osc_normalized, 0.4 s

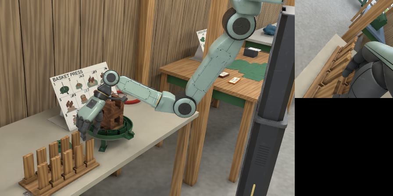R 591 261 168, 9 -3 -100, 27 96 0, 26, tips 19 25 149, 20 88 150, 8 52 90, -13 48 79. Base. Camera -31 1373 930, 29 -86 -41, -93 -35 8

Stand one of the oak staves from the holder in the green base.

[-0.001, 0.000, -0.164, 0.017, 0.008, -0.014, 0.54, 0.000, 0.000, 0.000, 0.000, 0.000, 0.000, 0.000, 0.000, 0.000, 0.000, 0.000, 0.000, 0.000, 0.000, 0.000]
